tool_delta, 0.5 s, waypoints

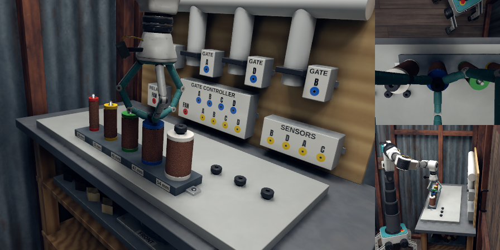R -58 225 612, 0 100 0, -28 0 96, 20, tips 0 -16 166, 14 8 167, -14 9 167. Base. Camera 1196, 2 32 95, 100 -7 0

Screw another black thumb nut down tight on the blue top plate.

R500500499500501648485t500510495i487493493m512492493 B500500500
